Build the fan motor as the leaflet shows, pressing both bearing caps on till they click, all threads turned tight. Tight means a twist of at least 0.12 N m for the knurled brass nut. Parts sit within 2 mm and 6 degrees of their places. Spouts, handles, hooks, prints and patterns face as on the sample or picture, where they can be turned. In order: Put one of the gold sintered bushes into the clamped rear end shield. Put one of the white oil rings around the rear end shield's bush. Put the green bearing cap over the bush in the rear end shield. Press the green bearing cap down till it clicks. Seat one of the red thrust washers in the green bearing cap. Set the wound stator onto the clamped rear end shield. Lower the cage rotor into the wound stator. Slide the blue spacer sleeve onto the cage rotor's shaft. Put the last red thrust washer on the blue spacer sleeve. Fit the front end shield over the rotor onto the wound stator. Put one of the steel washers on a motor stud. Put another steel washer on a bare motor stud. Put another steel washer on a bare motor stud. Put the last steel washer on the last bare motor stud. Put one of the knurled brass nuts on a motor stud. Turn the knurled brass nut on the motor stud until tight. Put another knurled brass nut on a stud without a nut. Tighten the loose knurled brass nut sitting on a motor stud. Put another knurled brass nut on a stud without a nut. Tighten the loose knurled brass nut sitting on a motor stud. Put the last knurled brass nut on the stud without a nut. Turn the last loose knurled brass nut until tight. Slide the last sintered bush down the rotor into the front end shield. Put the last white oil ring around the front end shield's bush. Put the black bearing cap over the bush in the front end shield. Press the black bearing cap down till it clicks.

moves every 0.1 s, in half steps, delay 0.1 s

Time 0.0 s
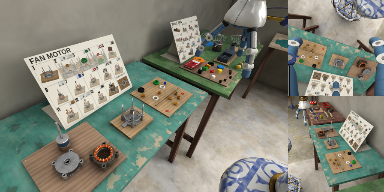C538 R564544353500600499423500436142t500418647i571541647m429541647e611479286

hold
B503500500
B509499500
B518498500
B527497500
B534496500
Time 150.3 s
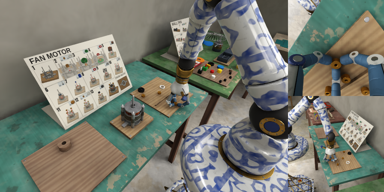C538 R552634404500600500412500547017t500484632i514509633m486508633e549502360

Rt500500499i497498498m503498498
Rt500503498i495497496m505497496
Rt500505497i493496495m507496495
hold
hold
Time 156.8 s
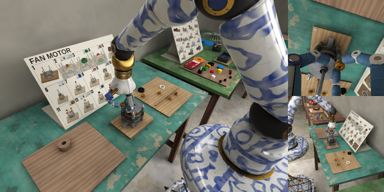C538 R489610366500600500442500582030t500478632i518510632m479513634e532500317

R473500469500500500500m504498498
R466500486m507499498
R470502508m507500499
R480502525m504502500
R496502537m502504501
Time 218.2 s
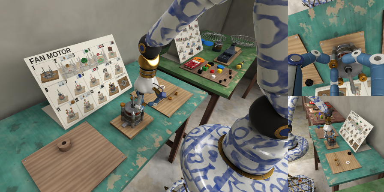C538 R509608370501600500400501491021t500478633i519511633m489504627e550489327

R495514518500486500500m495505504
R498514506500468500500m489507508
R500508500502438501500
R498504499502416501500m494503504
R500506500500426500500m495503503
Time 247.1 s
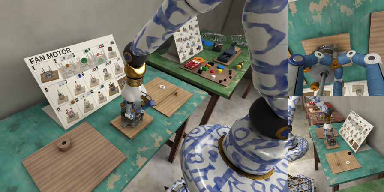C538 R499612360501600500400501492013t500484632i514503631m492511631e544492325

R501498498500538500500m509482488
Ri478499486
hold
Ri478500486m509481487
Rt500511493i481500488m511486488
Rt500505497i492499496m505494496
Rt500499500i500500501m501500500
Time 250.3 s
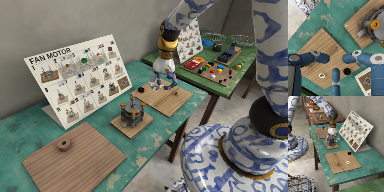C538 R530603396500600499409501541029t500477633i520511632m480511633e553489338

R566542573502520501500
R564546572500520500500e481536562
R563548571501520498500
R559548569503518500500
R556548563503516500500
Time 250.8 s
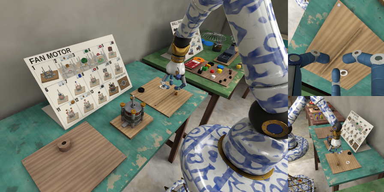C538 R548616416500600499418501557029t500477633i520511632m480511633e550499356

R545546551502514501500
R534542539502510501500
R524532524501506498500
R514524515501504498500
R505514506
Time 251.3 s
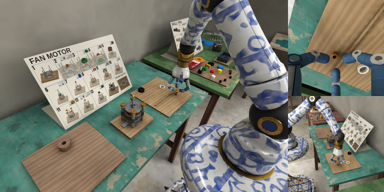C538 R556626425501600499423501564029t500477633i520511632m480511633e551507367

hold
hold
hold
hold
R502516501
R500532503
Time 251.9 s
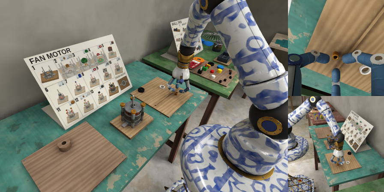C538 R556627425500600499423501564029t500477633i520511632m480511633e550508368

R500532503
R500520500
R501510498
hold
hold
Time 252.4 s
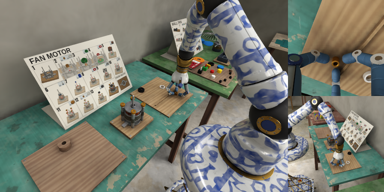C538 R556633426501600499423501564029t500477633i520511632m480511633e550511371

hold
Rt500505500i496498500m504498500
hold
Rt500505500i496498500m504498500
Rt500504500i496498500m504497500
Rt500504500i496498500m504497500
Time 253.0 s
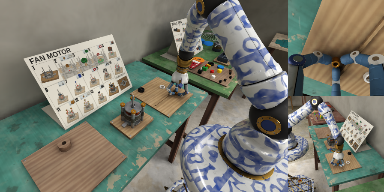C538 R556633426501600499423501564020t500483633i516509632m484509633e550511371

Rt500504500i496498500m504497500
Rt500504500i496497500m505498500
Rt500500499i500500499m501500499
Rt500501498i497498497m503498497
Rt500503496i494497495m506497495
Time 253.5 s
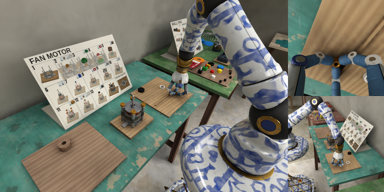C538 R556633426501600499423501564013t500486633i513508633m488507633e550511371

Rt500504497
hold
Rm505497497
hold
hold
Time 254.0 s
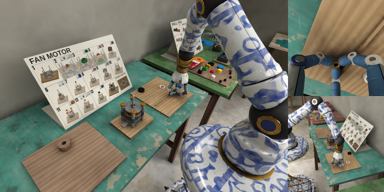C538 R556633426501600499423501564011t500487631i512507631m488506632e550511371

hold
R497486498
R491470491502496501500
R476456476502488501500e494470464
R460450462500480500500
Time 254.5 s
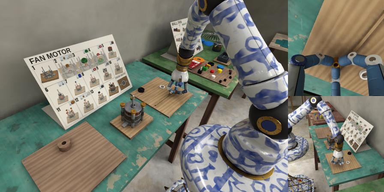C538 R555629424500600500422500562011t500487631i512507631m488506632e550508369

R444446448498472499500
R435444440498466499500
R431444435500464500500
R429448433500464500500
R428450435498464499500
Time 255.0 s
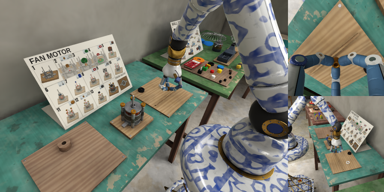C538 R539614409500600501407500537011t500487631i512507631m488506632e549497352

R427450434497462500500
R426452431497462500500e509478445
R428456432498462499500e507482449
R426458431500462500500e508484457
R427460434500464500500
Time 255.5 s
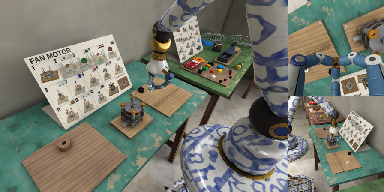C538 R517600388501600500400501499011t500487631i512507631m488506632e553489334

R430464436500464500500
R433470438497466500500
R444478448497472500500
R455488459500478500500
R469500471500484500500
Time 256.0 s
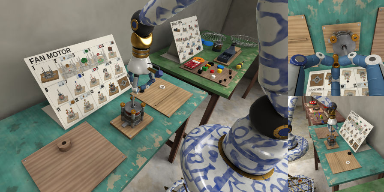C538 R501593374501600500404501472011t500487631i512507631m488506632e553487328

R481508482499490502500t500503499i496496497
R492506494499496502500
R498502499
hold
hold
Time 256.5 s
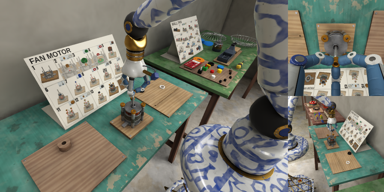C538 R498595371500600500406500466011t500486632i512506631m489506632e551488328

R502506501500500497500
R500514503501500496500
R499516502
R500516500
R500518500
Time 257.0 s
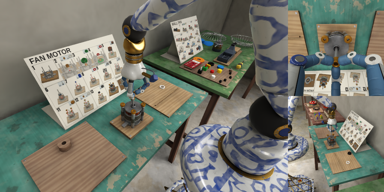C538 R498598371502600500406502466011t500486632i512506631m489506632e549489328

R500522500
R500530500
R500536500
R500536500
R500530500
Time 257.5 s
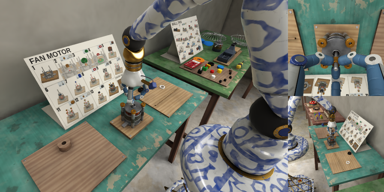C538 R498606371503600500406503466011t500486632i512506631m489506632e545492330

R500520500
R500514500t500504498i495498498m504497497
R500508500
hold
hold
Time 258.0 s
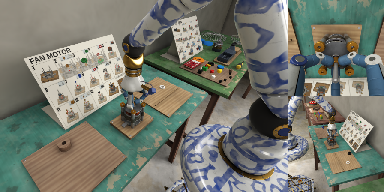C538 R498610371502600500406502466011t500486632i512507632m489506632e543493331

Rt500503498i496498498m503497498
Rt500501499i499499499m501499499
Rt500499500i501500500m500501500
Rt500499500i501501500m499501500
Rt500498500i502501500m498501500
Rt500497500i502501500m498501500
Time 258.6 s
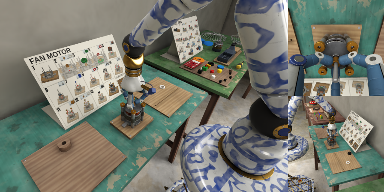C538 R498610371502600500406502466014t500485632i513507632m488507632e543493331

Rt500497500i502501500m498501500
Rm498501500
Ri501501500m498502500
hold
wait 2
Rt500505500i496498500m504498500
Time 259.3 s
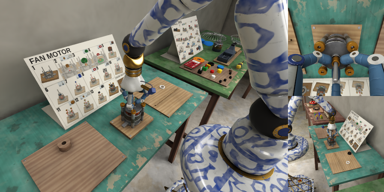C538 R498610371502600500406502466021t500482632i516509632m484509632e543493331

R503500500
Rt500505500
Rt500499500m504498500
Rt500499500i501500500m501499500
R501500498t500502498i497498498m502499498
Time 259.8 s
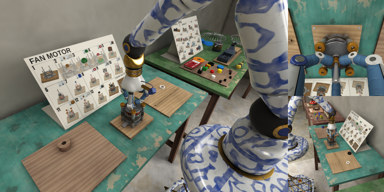C538 R498610371502600500406502466013t500485633i513508633m488507633e543493331

Rt500505498i495497497m503498497
Rt500503499i496498498
Rt500502499
hold
hold
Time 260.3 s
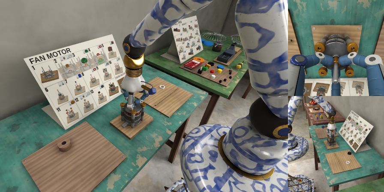C538 R498610371502600500406502466012t500486632i512507632m488507632e543493331

R503500500m503499499
hold
R503502500
hold
hold
Rt500502499i496498498m504498498
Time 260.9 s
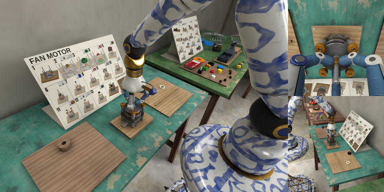C538 R499610371502600500406502466012t500486632i512507632m488507632e543493331

Ri496497497m504498497
Rt500503498i495497497m505497497
Rt500502499i496498498m504498498
Rt500501500i499499500m501499500
Rt500499500i501500500m499500500
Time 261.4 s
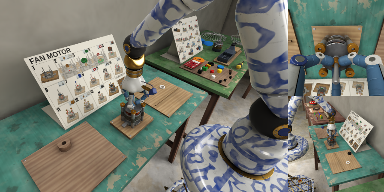C538 R499610371502600500406502466011t500487632i512507632m488507632e543493331

Rt500498500i501501500m499501500
R500500500t500498500i502501500m498501500
Rt500497500i502501500m498502500
Ri502501500m498502500
hold
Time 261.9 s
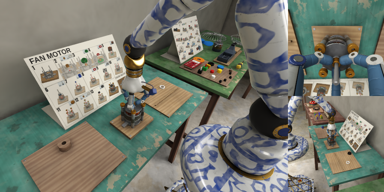C538 R499610371502600500406502466017t500483632i514509632m486509632e543493331

Rt500499500i501501500m499500500
Rt500499500i501500500m499500500
Ri501500500
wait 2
R500482500t500494500i505503500m495503500
R500462500t500489501i509505500m490505500e515490486
R503448502m491505500
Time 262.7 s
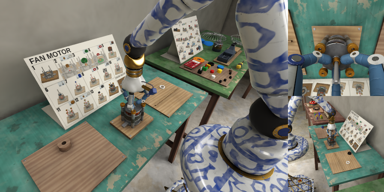C538 R499609371502600500406502466023t500480632i517510632m483510632e544492330

R506444509t500495500
R517454529
R529472550
R540492572
R548508588
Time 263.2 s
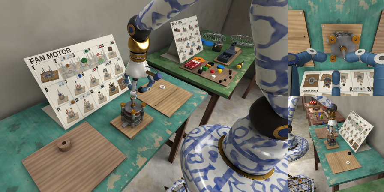C538 R503597379502600500406502466042t500471633i525514633m475515632e551489332

R552522593
R553530591
R553534591502500501500
R552538590e489528558
R550540589500500503500e488534562
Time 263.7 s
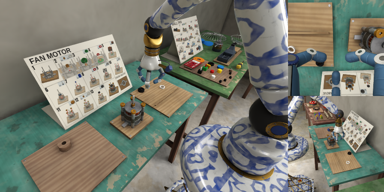C538 R517604404502600500406501466042t500471633i525514633m475515632e548495347

R550544589
R551546587
R548548585
R544550580
R542550573502500501500
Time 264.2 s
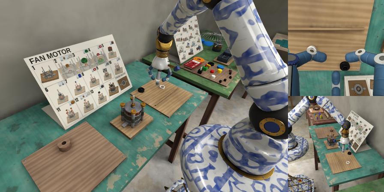C538 R529615425501600499406500466042t500471633i525514633m475515632e548505362

R534546560
R524542546
R517532529
R509524516
R503512507
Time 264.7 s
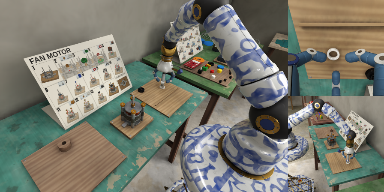C538 R537627440500600499406500466042t500471633i525514633m475515632e550516376

hold
hold
R501516498
R501532498
R500532500e491520509
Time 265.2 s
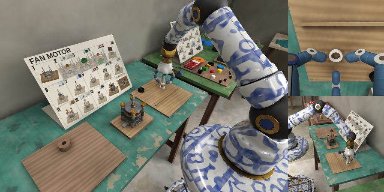C538 R538631440500600499406500466042t500471633i525514633m475515632e550519378

R500522500e492514504
Re496506502
R500502500
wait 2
Rt500506500i496498500m504498500
hold
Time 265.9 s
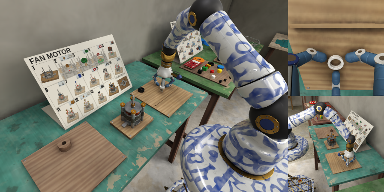C538 R538635441500600500406500466042t500471632i525514632m475515632e549521378

hold
Rt500503500i496498500m504498500
Ri496498501m504498501
Rt500502501m504498501
Rt500498500i500499500m500499500
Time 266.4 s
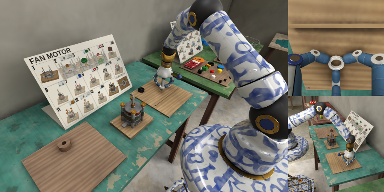C538 R538635441500600500406500466030t500478632i520512632m480512632e549521378

Rt500500499i498498498m502498498
Rt500503497i495497496m505497496
Ri495498497m505498497
Ri495498498m505498498
Rt500503499
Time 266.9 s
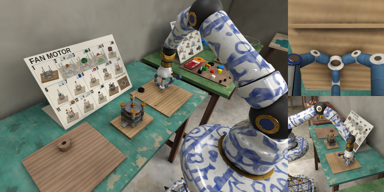C538 R538635441500600500406500466027t500478631i518511631m481511631e549521378

hold
hold
R498486496
R494470488
R483456471
R472450453
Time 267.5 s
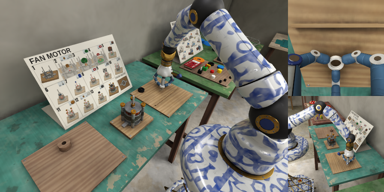C538 R537631439500600500406500466027t500478631i518511632m481511632e549516375

R463446435
R458446424
R454446419
R451448417e492454428
R450450414e494458428
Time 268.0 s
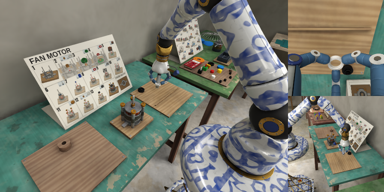C538 R526617420500600500406500466027t500478631i518511632m481511632e547502357

R450450414e502460431
R452452415i497497498e506464436
R450454414e509468438
R449458413e511474442
R450460414e513478446
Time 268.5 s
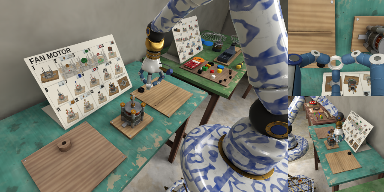C538 R513603396500600500406500466027t500478632i518510632m482511632e549492339

R452464415e514480452
R454468419e512484459
R459478432e507490469
R467488445e503494478
R478498462e498498486
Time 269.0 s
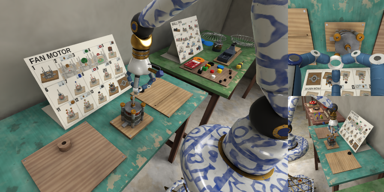C538 R502596377501600500406501466027t500478632i518510632m482511632e551488329

R487506476
R494506491
hold
R500500500i496497498m503497498
hold
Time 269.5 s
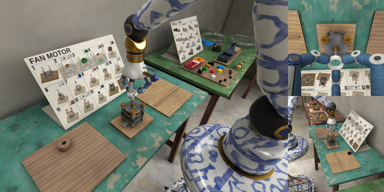C538 R498596371501600500406501466027t500478632i518510632m482511632e551488327

R500504500
R500528500
R500550500498500499500
R499550502
R500538500
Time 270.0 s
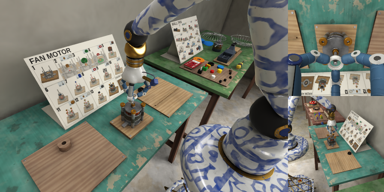C538 R498602371501600499406501466027t500478632i518510631m481510632e547490328

R501526498
R500520500
R500514500
R500510500
R500506500
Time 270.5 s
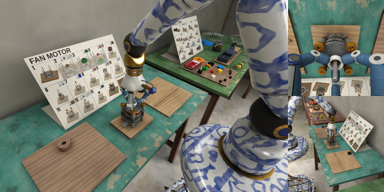C538 R498610371501600499406501466027t500478632i518510631m481510632e543493330

hold
hold
hold
Rt500501499i498498499m502499499
Rt500501500i499500500m501500500
Rt500499500i501501500m499500500
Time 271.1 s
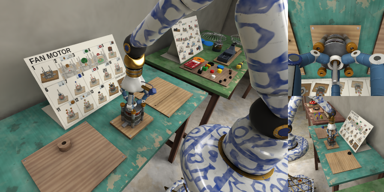C538 R498610371501600499406501466027t500477632i518510632m481510632e543493330

Rt500498500i502501500m498501500
Rt500497500m498501500
Ri502501500
Rt500499500m499501500
Ri502501500m499501500
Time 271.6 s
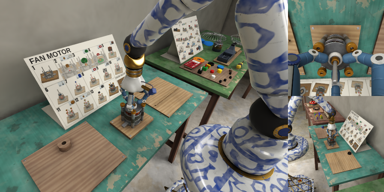C538 R498610371501600499406501466033t500475632i521511632m479511632e543493330

hold
Ri501501501
hold
Rt500500501
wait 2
R502484501
R502466501
R500450503
R501442508500502500500
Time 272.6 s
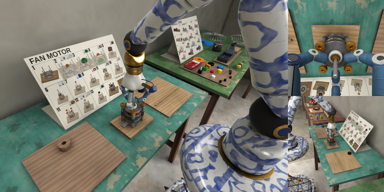C538 R498605371501600499406501466035t500474633i522513633m478512632e547491329

R506452523500506500500
R507468542500508500500
R510488566500514500500
R512508584500518500500e473524532
R515524594500520500500
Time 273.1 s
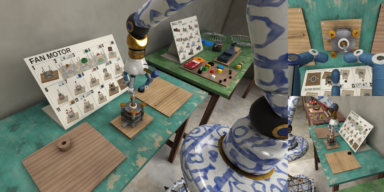C538 R500597382501600499403500474035t500474633i522513633m478512632e547492334

R514534595500520500500
R517540595500520500500
R516546592502520501500
R513552590502520501500
R512554587502518501500
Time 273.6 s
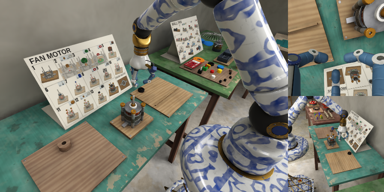C538 R504607408501600498400501493035t500474633i522513633m478512632e538504350

R513554580502516501500
R511552571503516502500
R509548557503514502500
R506544543503510500500
R504534525
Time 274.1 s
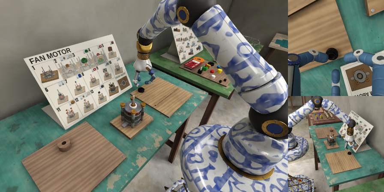C538 R506620426500600499400500506035t500474633i522513633m478512632e535516362

R501524513502502501500
hold
hold
R500500500
R500500500
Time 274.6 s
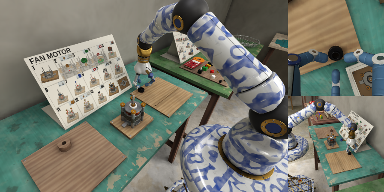C538 R507626429500600499400500509035t500474633i522513633m478512632e534521366

R500502500
R500516500
R500530500
R500530500e489518505
R501522498
